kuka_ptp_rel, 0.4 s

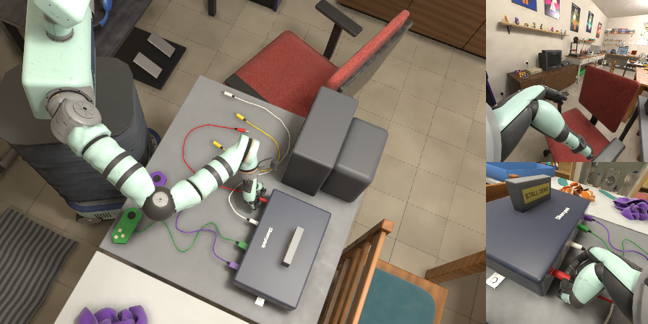R joints 63 66 -56 90 91 -122 -147, 576 -421 33, 52 -8 -85, -53 -81 -25, 0, tips 13 30 90, 15 48 92, 5 37 53. L joints 8 85 18 134 80 -60 113, 479 281 236, 36 -67 -65, -89 -45 -3, 81, tips 13 10 103, 18 -89 104, 3 -89 105. Torso joints 184. Base. Camera 398 -811 1305, 10 38 -92, 99 -13 5

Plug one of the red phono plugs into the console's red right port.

R: PTP_REL {A1 -0.19, A2 0.66, A3 -0.18, A4 1.67, A5 0.73, A6 -0.63, A7 1.41}
R: GRIP(2.2)
R: SET_thumb({thumb_x -4.6, thumb_y -17.9, thumb_z 9.3})
R: SET_index({index_x -4.2, index_y 18.4, index_z 11.8})
L: PTP_REL {A1 -0.46, A2 -0.17, A3 0.61, A4 0.19, A5 0.12, A6 -0.14, A7 -0.07}
